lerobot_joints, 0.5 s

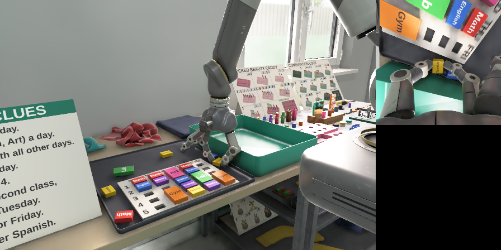R joints -21 28 -17 124 9 33 -35, 504 46 33, 4 1 -100, 95 30 4, 24, tips 0 -26 176, 30 120 160, 0 22 178, -30 120 160. Torso joints 721. Base. Camera -83 562 387, 79 -54 -29, -57 -82 -3
{"j1.pos": -21.0, "j2.pos": 28.0, "j3.pos": -17.1, "j4.pos": 123.9, "j5.pos": 8.9, "j6.pos": 32.6, "j7.pos": -34.9, "grip.pos": 16, "thumb_x.pos": 0.0, "thumb_y.pos": -25.6, "thumb_z.pos": 175.7, "index_x.pos": 30.3, "index_y.pos": 120.3, "index_z.pos": 160.2, "middle_x.pos": 0.0, "middle_y.pos": 22.1, "middle_z.pos": 177.9, "ring_x.pos": -30.3, "ring_y.pos": 120.3, "ring_z.pos": 160.2, "t1.pos": 721.3, "forward.pos": 0.0, "left.pos": 0.0, "turn_left.pos": 0.0}

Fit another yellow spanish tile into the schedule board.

{"j1.pos": -22.6, "j2.pos": 22.6, "j3.pos": -17.0, "j4.pos": 124.6, "j5.pos": 3.6, "j6.pos": 36.8, "j7.pos": -38.4, "grip.pos": 6, "thumb_x.pos": 0.0, "thumb_y.pos": -21.6, "thumb_z.pos": 175.1, "index_x.pos": 30.3, "index_y.pos": 111.3, "index_z.pos": 166.7, "middle_x.pos": 0.0, "middle_y.pos": 16.1, "middle_z.pos": 176.5, "ring_x.pos": -30.3, "ring_y.pos": 112.8, "ring_z.pos": 165.5, "t1.pos": 721.3, "forward.pos": -0.1, "left.pos": 0.0, "turn_left.pos": 0.0}
